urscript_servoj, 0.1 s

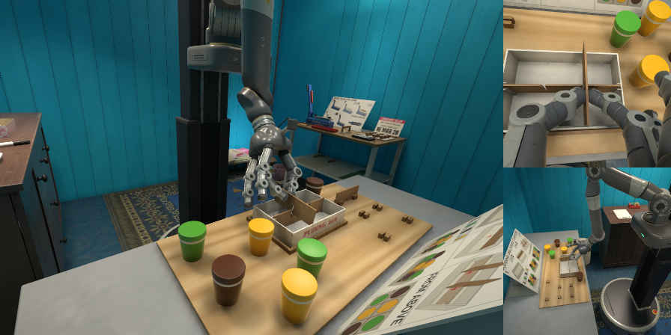R joints 28 65 8 128 159 64 -126, 549 -142 93, 67 -14 -73, -12 -99 9, 0, tips 0 -13 175, 30 95 176, 0 9 177, -30 94 176. Torso joints 923. Base. Camera 880 -559 341, -70 63 -34, 65 76 8
servoj([0.4887, 1.1264, 0.1406, 2.2368, 2.7757, 1.1123, -2.2058])
rq_move(255)
set_thumb([0.000, -0.013, 0.175])
set_index([0.030, 0.095, 0.176])
set_middle([0.000, 0.009, 0.177])
set_ring([-0.030, 0.094, 0.176])
set_torso([0.923])
set_base([0.000, 0.000, 0.0000])

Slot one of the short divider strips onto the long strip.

servoj([0.4960, 1.1838, 0.1337, 2.2225, 2.7141, 1.2057, -2.2254])
set_thumb([0.000, -0.006, 0.173])
set_middle([0.000, -0.001, 0.173])
set_ring([-0.030, 0.094, 0.177])
set_torso([0.921])
